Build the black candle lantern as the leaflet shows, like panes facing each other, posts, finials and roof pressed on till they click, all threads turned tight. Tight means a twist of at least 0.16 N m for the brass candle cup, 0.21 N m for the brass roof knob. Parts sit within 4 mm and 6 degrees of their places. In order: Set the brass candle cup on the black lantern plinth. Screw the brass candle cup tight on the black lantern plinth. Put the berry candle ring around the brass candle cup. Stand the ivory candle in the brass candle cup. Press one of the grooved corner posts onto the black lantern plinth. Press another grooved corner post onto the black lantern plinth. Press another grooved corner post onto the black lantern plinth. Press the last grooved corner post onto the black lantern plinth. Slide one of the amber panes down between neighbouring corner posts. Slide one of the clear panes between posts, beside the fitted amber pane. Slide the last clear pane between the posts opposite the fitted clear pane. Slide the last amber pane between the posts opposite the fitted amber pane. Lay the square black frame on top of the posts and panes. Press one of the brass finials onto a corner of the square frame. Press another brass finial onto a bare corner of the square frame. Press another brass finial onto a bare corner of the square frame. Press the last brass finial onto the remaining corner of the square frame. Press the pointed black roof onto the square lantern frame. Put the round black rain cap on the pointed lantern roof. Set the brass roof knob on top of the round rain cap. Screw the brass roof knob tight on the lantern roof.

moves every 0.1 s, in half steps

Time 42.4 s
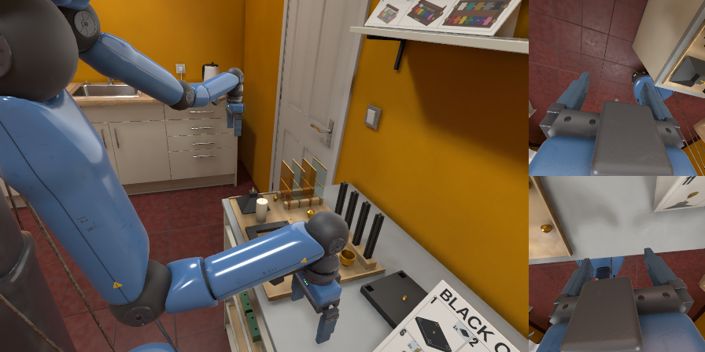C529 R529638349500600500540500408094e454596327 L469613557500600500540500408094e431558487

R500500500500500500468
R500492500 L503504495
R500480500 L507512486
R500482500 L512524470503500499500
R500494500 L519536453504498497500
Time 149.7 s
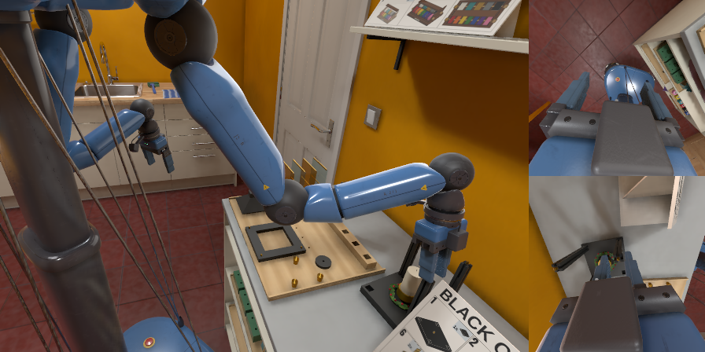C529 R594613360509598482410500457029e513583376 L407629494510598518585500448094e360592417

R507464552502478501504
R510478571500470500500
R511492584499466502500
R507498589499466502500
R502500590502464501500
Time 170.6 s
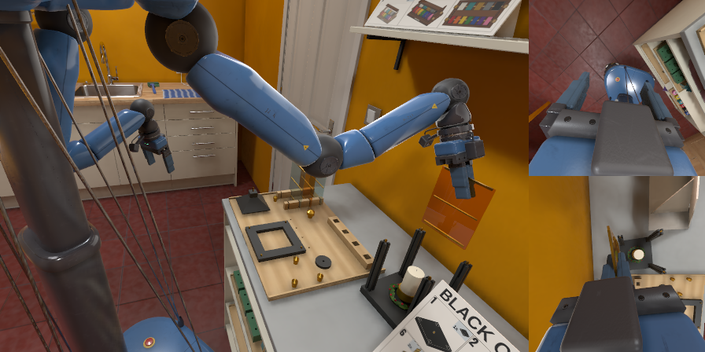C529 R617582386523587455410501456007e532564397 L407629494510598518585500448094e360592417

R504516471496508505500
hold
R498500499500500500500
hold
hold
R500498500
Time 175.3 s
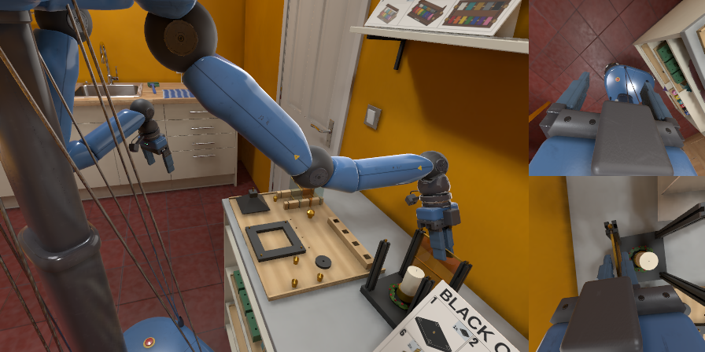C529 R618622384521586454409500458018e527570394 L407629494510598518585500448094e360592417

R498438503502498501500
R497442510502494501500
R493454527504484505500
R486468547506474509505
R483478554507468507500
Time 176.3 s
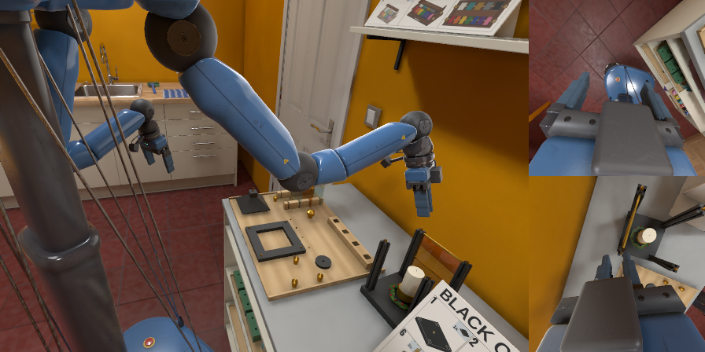C529 R609605407529592475440497420023e520576398 L407629494510598518585500448094e360592417

R472482549505464504500
R470482548505466504500
R470484548505466504500
R470484545503464502500
R470484542503464502500
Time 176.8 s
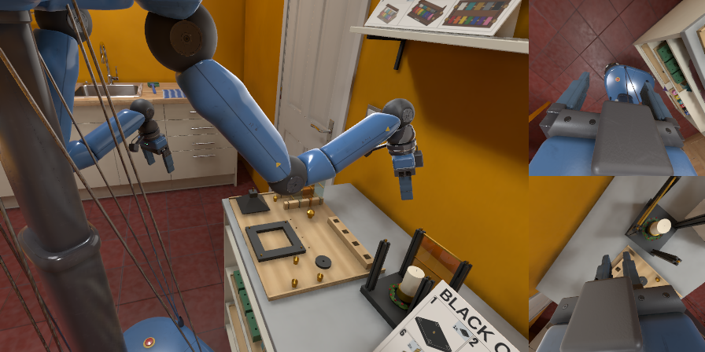C529 R602601418533594488467499406023e515579400 L407629494510598518585500448094e360592417

R470486542503464502500
R471490543502464501500
R470492545502464501500
R472492546502466501500
R472496546502466501500
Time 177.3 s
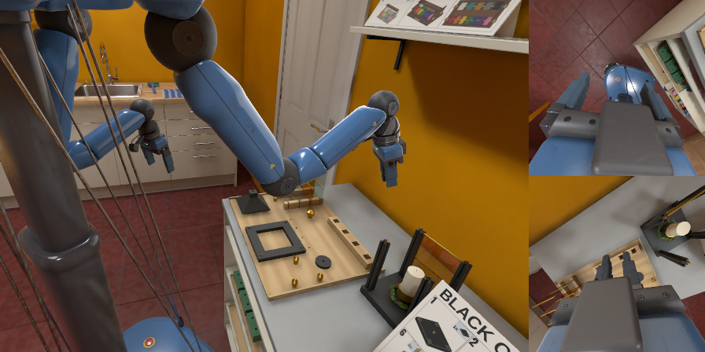C529 R593598432533594502504501400023e511582401 L407629494510598518585500448094e360592417

R472500546502464501500
R473502545502464501500
R473504547502464501500
R475506548500464500500
R475510551499464502500
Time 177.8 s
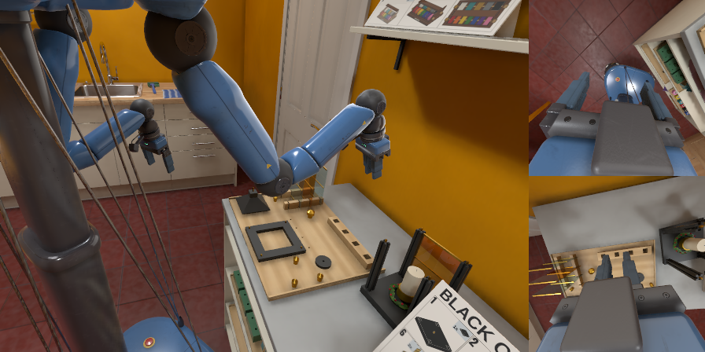C529 R586599445530594514538501408023e507583404 L407629494510598518585500448094e360592417

R474512553500464503500
R474512553502464501500
R473514552502464501500
R470516552502464501500
R468514551503464500500
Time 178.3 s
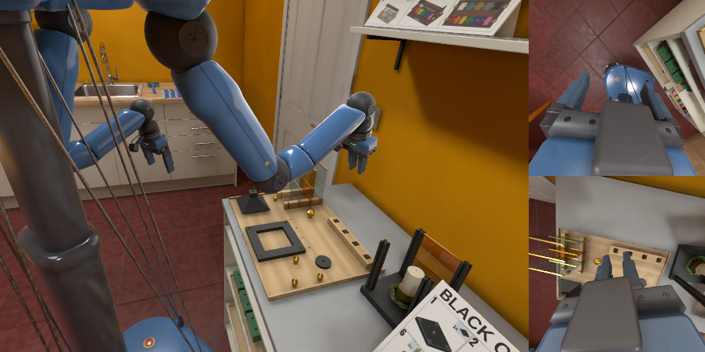C529 R578603460522595524568503426023e505583407 L407629494510598518585500448094e360592417

R467514550503464500500
R467514550503464500500
R464514550503464500500
R462512549504464501500
R462512549506466499500
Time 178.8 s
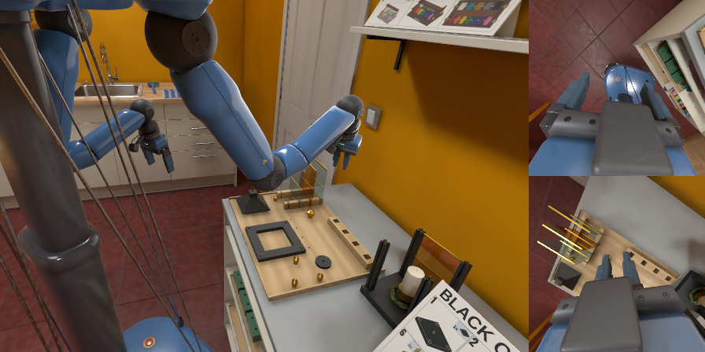C529 R568607474513594533589504454023e503583410 L407629494510598518585500448094e360592417

R461512548506466499500
R457512546506464499500
R457510546507464497500
R456512544507464497500
R453512545507464497500
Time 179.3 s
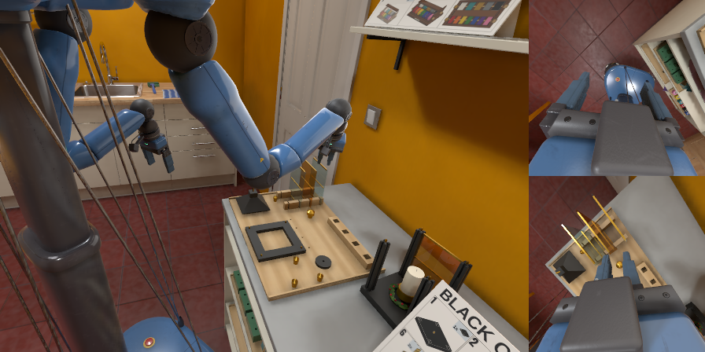C529 R556610487502591540599504487023e500584412 L407629494510598518585500448094e360592417

R451510544507466497500
R451510541508466499500
R448510541508466499500
R449510540508466499500
R453510535508468499500
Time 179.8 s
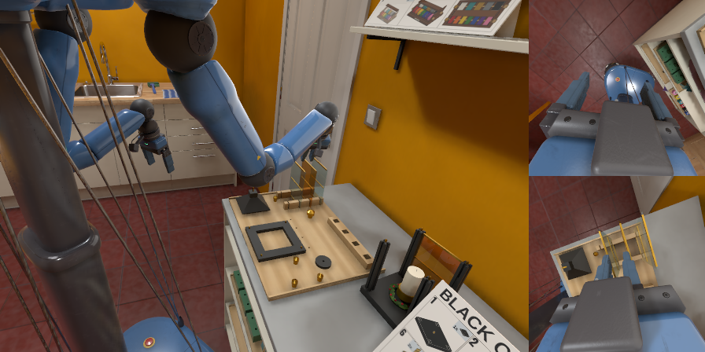C529 R542614498489588545598502520023e496584415 L407629494510598518585500448094e360592417

R460512528508474499500
R472514519506482499500
R483516510503490500500
R492510504503496500500
hold
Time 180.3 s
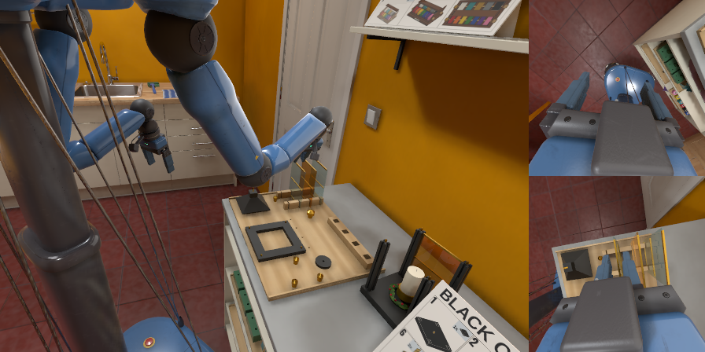C529 R537617502484587547595500532023e495585416 L407629494510598518585500448094e360592417

hold
R500508500
R500520503
R499536502
R500546500
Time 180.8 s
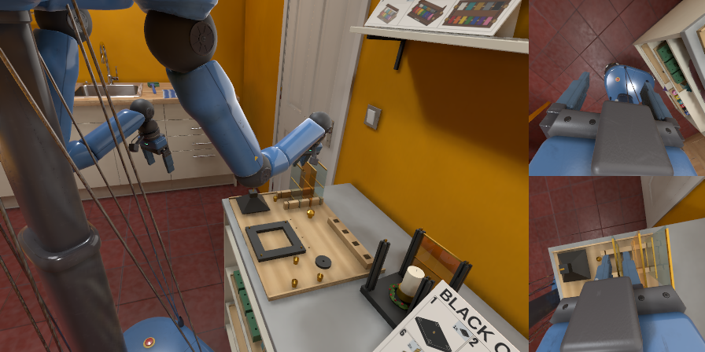C529 R536623503484587547595500532023e494585415 L407629494510598518585500448094e360592417

R500550500
R500546500
R500538500
R500526500
R500512500
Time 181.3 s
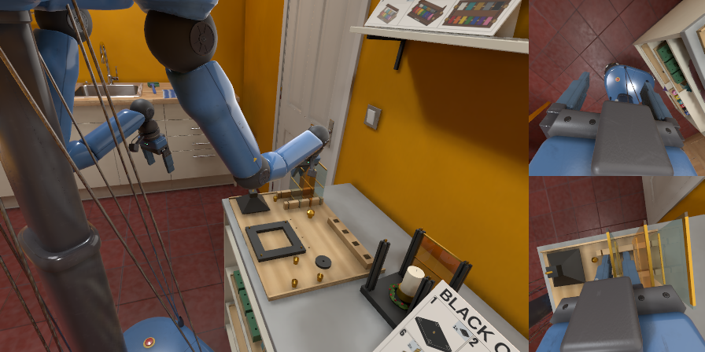C529 R537633503484587547595500532023e493586415 L407629494510598518585500448094e360592417

hold
hold
R500498500500500500477
hold
hold
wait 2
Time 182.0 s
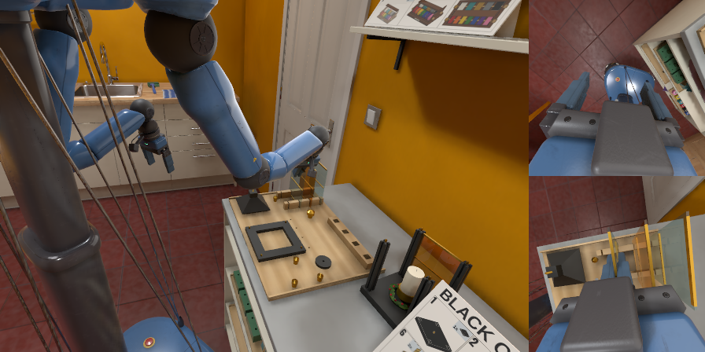C529 R537633503484587547595500532007e493586415 L407629494510598518585500448094e360592417

hold
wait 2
R500488500
R500472500
R500456500
R500442500
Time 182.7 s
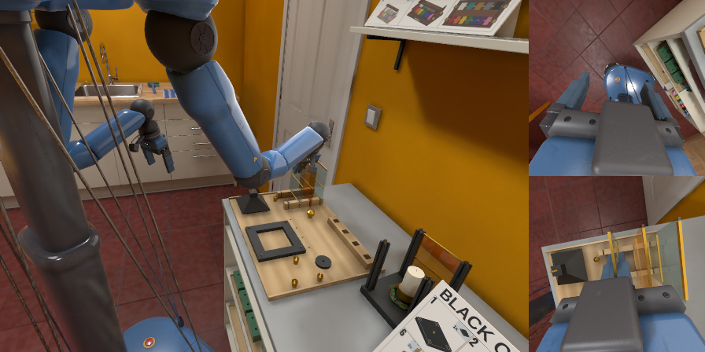C529 R536628503484587547595500532007e494585415 L407629494510598518585500448094e360592417

R495428504
R488420506502500501500
R484408506
R486400499502502501500
R490398490500504500500
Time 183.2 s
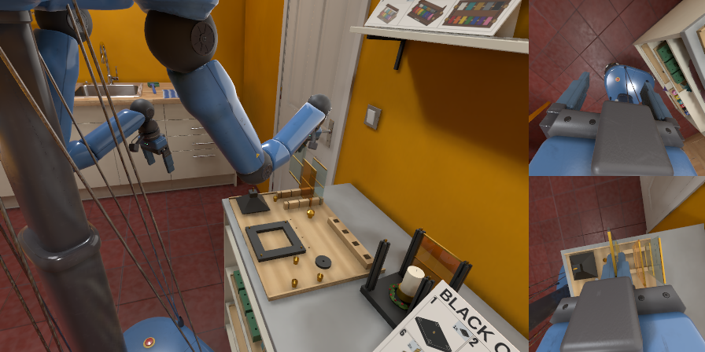C529 R534605503484586548595500531007e495583418 L407629494510598518585500448094e360592417

R495400479500506500500
R510406465501512498500
R530418452504516498500
R552442441505520496500
R572464434505524496500
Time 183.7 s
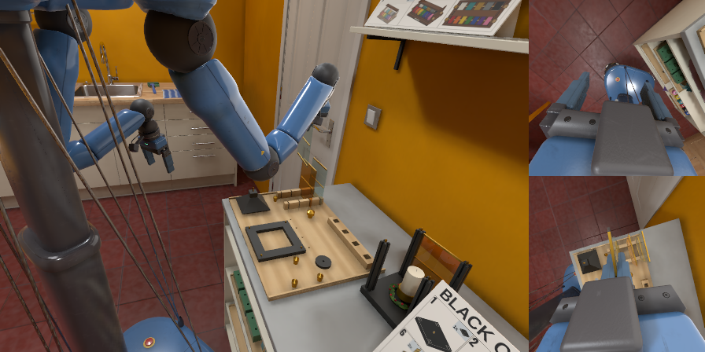C529 R537583495491585551598498521007e500581418 L407629494510598518585500448094e360592417

R579476431505528496500
R579482428505528496500
R574484425504526495500
R571482423505526494500
R565480421505528494500
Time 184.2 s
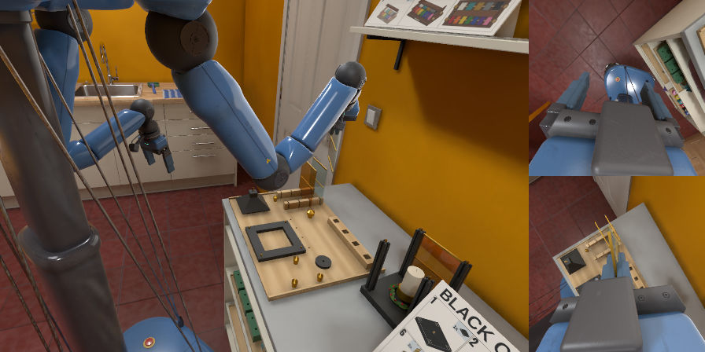C529 R560576473510582556599493493007e506583408 L407629494510598518585500448094e360592417

R562482417504528495500
R562484414504528495500
R560486413504528495500
R559490412502528497500
R557492411501528498500
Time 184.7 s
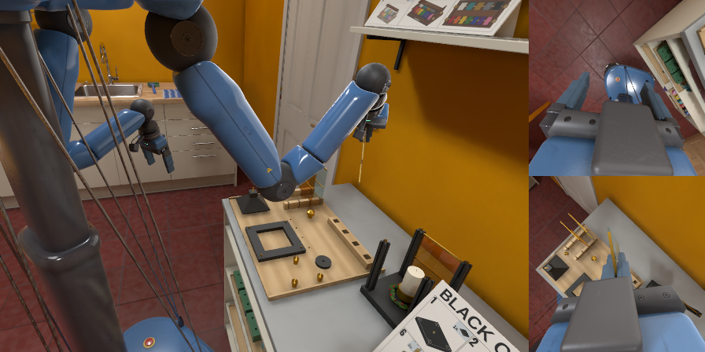C529 R577572449528580553594490466007e509583398 L407629494510598518585500448094e360592417

R554494411501528498500
R553496410500528500500
R552500407500528503500
R551504406500528503500
R551506406499528504500
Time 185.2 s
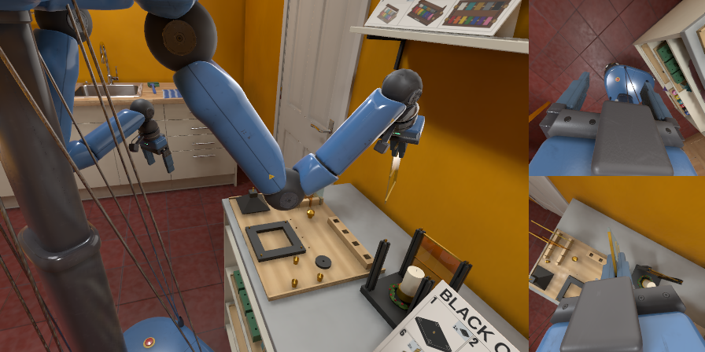C529 R592572423540580545581491443007e513583388 L407629494510598518585500448094e360592417

R548508406499528504500
R546512405498528506500
R542516404500528507500
R539514402500528507500
R534514401499528509500
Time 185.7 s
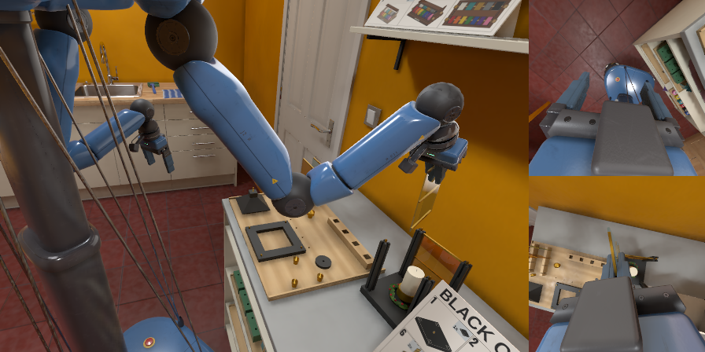C529 R604576400545582535566496425007e518580379 L407629494510598518585500448094e360592417

R530516401499528509500
R526516403498526506500
R519518412498524506500
R512518425499520504500
R507516449500514503500
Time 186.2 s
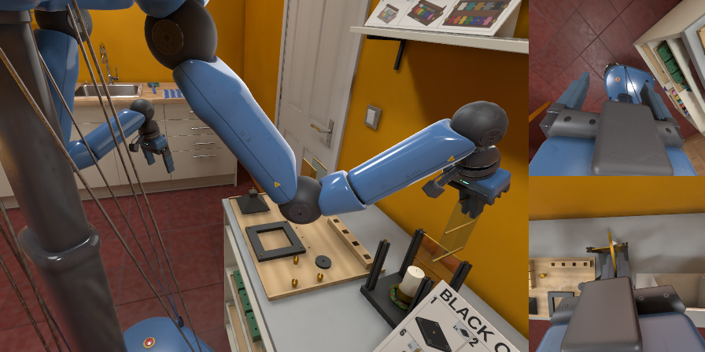C529 R612582372546586522545499410007e520577370 L407629494510598518585500448094e360592417

R503514472500508503500
R501508488
hold
hold
hold
hold
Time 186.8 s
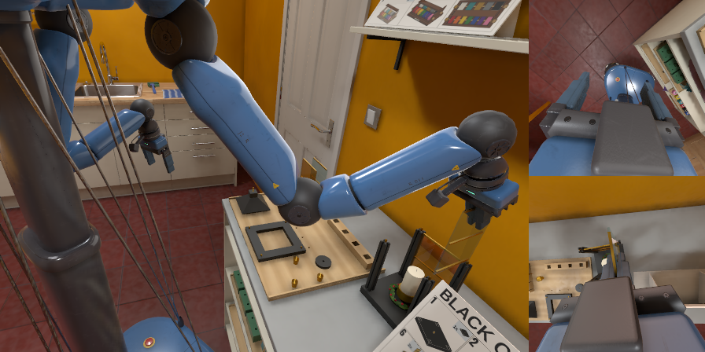C529 R612584368546587521541500409007e520577369 L407629494510598518585500448094e360592417

R497510500
R497520500
R498524499
R498520499
R500512500
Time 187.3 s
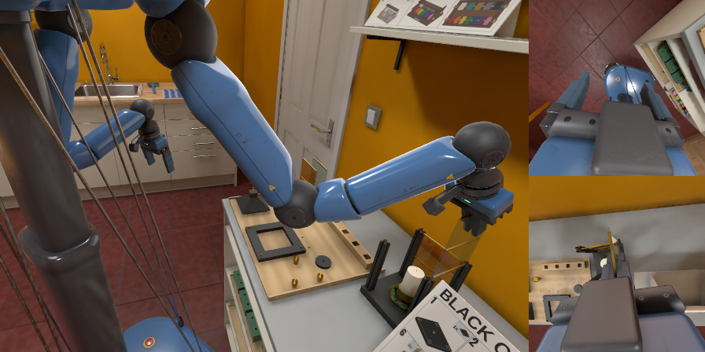C529 R612589368546587521541500409007e518579369 L407629494510598518585500448094e360592417

hold
hold
hold
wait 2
R497496500
hold
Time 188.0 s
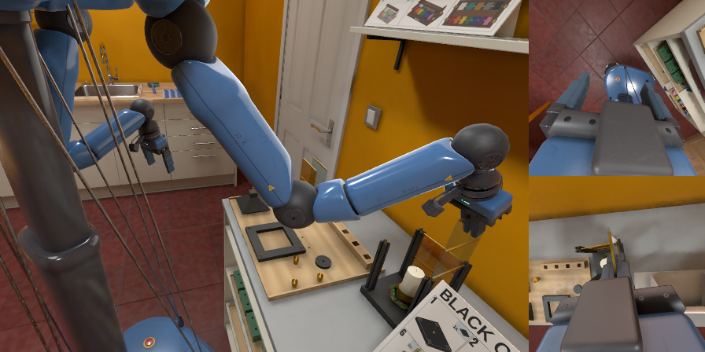C529 R612589368546586521541500409007e518579369 L407629494510598518585500448094e360592417

hold
hold
R500510500
R500522500
R498538499
R498552499
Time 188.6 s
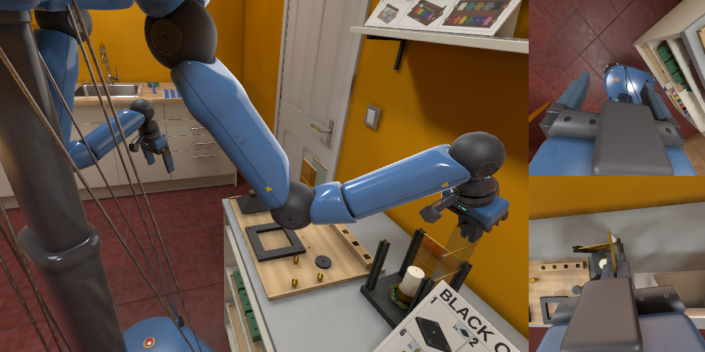C529 R612594368546587521542500409007e516581370 L407629494510598518585500448094e360592417

R498564499
R500566500
R497568500
R497568500
R498568499
